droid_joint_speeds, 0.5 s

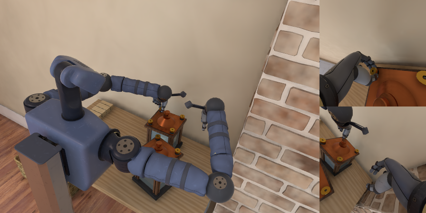R joints 103 86 -83 115 92 -68 11, 477 -366 1203, 5 2 -100, 94 34 6, 37, tips 15 21 125, 23 72 125, 6 73 125, -10 40 66, -21 39 59. L joints 88 -8 -92 63 51 -100 106, 614 -72 1072, 4 3 -100, -79 -61 -5, 17, tips 16 -32 124, 23 -63 125, 6 -65 125, -10 -40 63, -21 -39 57. Torso joints 782. Base. Camera -450 -606 1994, 71 36 -61, 51 -86 7

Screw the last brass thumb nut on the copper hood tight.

[0.00, 0.00, 0.00, 0.00, 0.00, 0.00, 0.00, 0.62, 0.000, 0.000, 0.000, 0.000, 0.000, 0.000, 0.000, 0.000, 0.000, 0.000, 0.000, 0.000, 0.000, 0.000, 0.000, 0.00, 0.30, 0.00, 0.44, -0.07, 0.40, -0.49, 0.98, -0.002, 0.000, 0.001, 0.000, 0.000, 0.000, 0.000, 0.000, 0.000, 0.001, -0.001, -0.009, -0.001, 0.000, -0.006, 0.000, 0.000, 0.000, 0.000]
